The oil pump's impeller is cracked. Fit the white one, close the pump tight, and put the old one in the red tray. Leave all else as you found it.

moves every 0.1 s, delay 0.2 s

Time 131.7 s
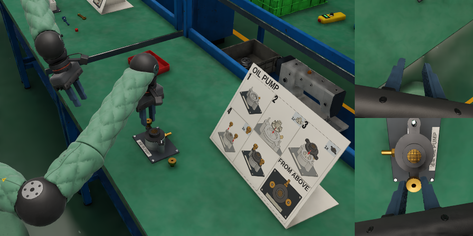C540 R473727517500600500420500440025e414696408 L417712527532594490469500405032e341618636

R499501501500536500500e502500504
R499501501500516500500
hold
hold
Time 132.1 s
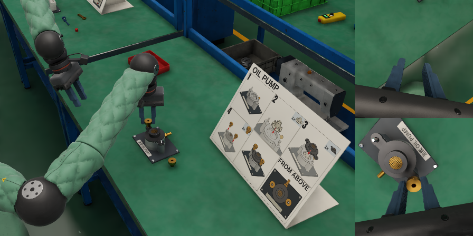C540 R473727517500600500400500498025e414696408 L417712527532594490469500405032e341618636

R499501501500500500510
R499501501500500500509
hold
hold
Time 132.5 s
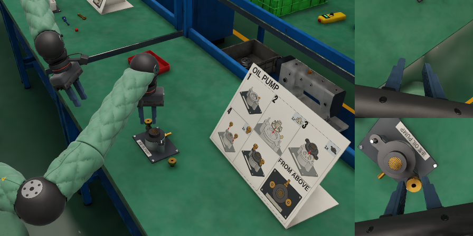C540 R473727517500600500400500499035e414695408 L417712527532594490469500405032e341618636

R498497500500496499500
R498497500500477499500
R499498500500456500500
R499499500500444500500
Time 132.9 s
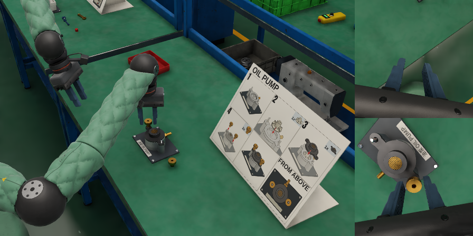C540 R473727517500600500400500494034e413696408 L417712527532594490469500405032e341618636

R499499501500441500500
R499499501500441500500e502501504
R499498501500441500500
R498497500500441500500
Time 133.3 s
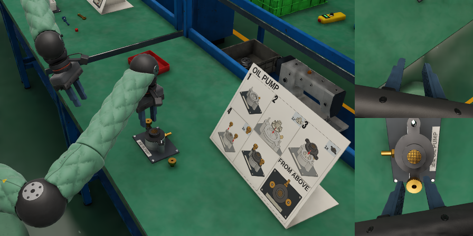C540 R473728517500600500433500425034e414697408 L417712527532594490469500405032e341618636

R498498500500442500500
R499499500500441500500
R499499501500442500500
R498498501500441499500e502501504
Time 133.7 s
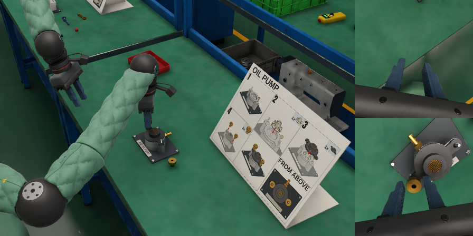C540 R473727517500600500511500401034e414697408 L417712527532594490469500405032e341618636

R498497501500441499500
R499497500500440500500
R499498500500441500500
R499499500500442500500
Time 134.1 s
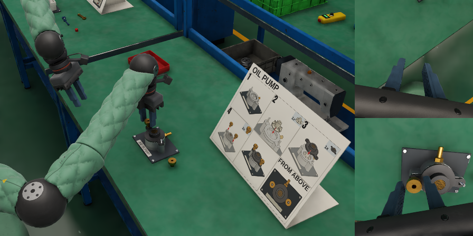C540 R473727517500600500581500442034e413697408 L417712527532594490469500405032e341618636

R499499501500441500500e502501504
R499498501500441500500
R498497501500440500500
R498498500500440500500
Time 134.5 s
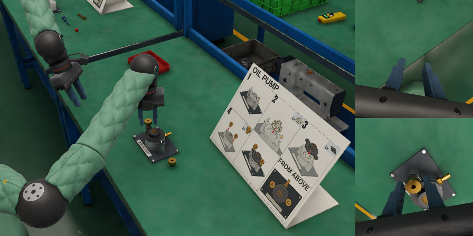C540 R473728517500600500598500520034e414698408 L417712527532594490469500405032e341618636

R499499501500441500500
R499499501500442500500
R499498501500441500500e502501504
R498498500500440500500
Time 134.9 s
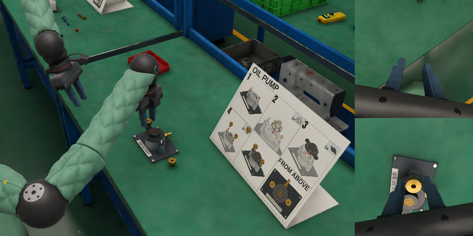C540 R473728517500600500550500587034e414698408 L417712527532594490469500405032e341618636

R498498500500440500500
R498499500500442500500
R499498501500446499500
R499498501500464499500
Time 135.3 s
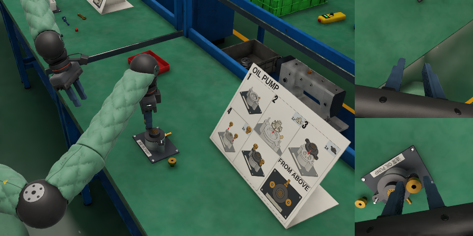C540 R473728517500600500469500595034e414698408 L417712527532594490469500405032e341618636

hold
hold
R499498501499500500466
hold
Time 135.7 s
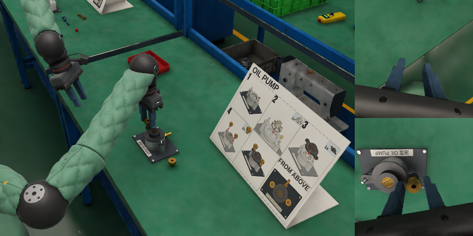C540 R473727517500600500432500574034e414699408 L417712527532594490469500405032e341618636

hold
hold
R499498500500504500500
R499498500500524500500e502499504
R499498501500545500500
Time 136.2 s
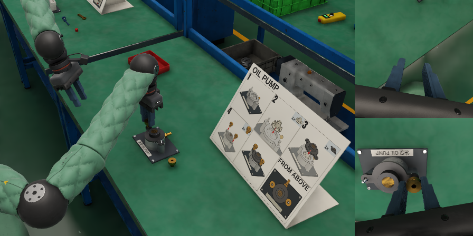C540 R473727517500600500432500574025e414699409 L417712527532594490469500405032e341618636

R499498501500557500500
R499498501500558499500
R499498501500559499500
R499498501500560500500e501500503 Le505506499
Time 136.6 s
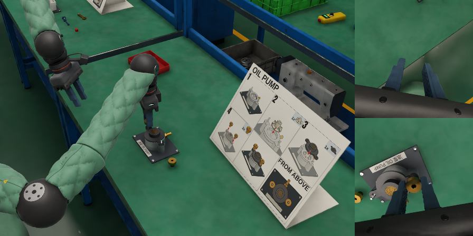C540 R473727517500600500478500597025e414698409 L417712527532594490469500405032e341617636

R499498501500559500500
R499498501500559499500
R499498501500558499500
R499498501500558499500
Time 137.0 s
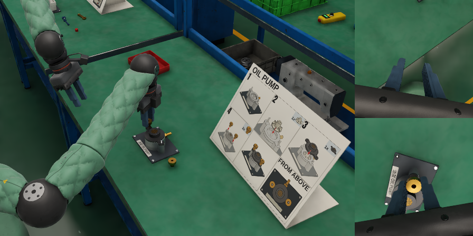C540 R473728516500600500559500581025e414698408 L417712527532594490469500405032e341617636

R499498501500560499500e502501504
R499499501500560499500
R499499501500559499500
R499499501500558500500e502500504
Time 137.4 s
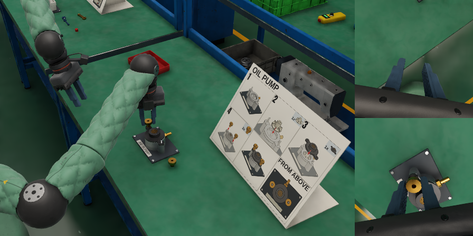C540 R473728516500600500599500512025e414698408 L417712527532594490469500405032e341618636

R499499501500558500500
R499499501500559499500
R499499501500560499500
R499499501500560500500
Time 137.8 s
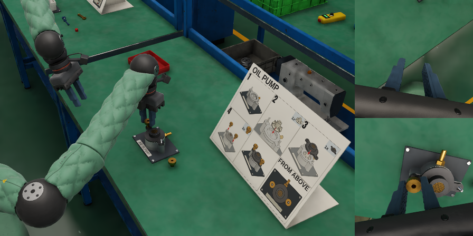C540 R473728516500600500576500435025e414697408 L417712527532594490469500405032e341617636

R499499501500559500500e502500504
R499499501499558500500
R499499501500559500500
R499499501500559500500
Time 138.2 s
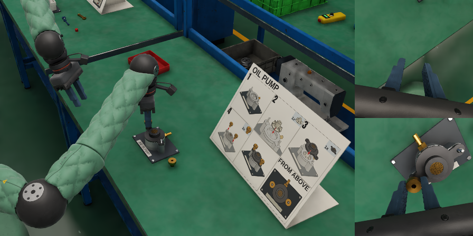C540 R473728517500600500502500400025e414697408 L417712527532594490469500405032e341618636

R499499501499559500500
R499499501500558500500e502500504
R499499501500559500500
R499499500500555500500
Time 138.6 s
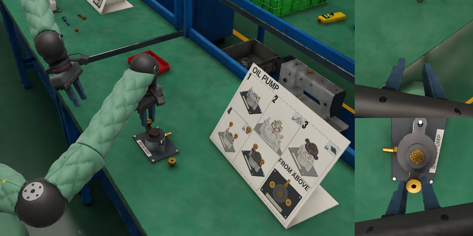C540 R473728517500600500427500432025e414697408 L417712527532594490469500405032e341618636

R499499500500536500500
R499499501500514500500
hold
hold
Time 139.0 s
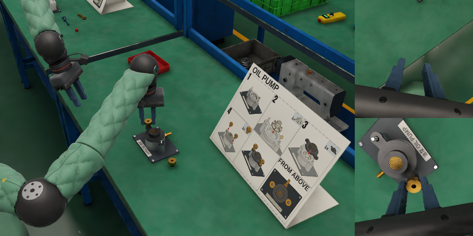C540 R473728517500600500400500497025e413696408 L417712527532594490469500405032e341618636

R499499501500500500510
R499499500500500500509
hold
hold
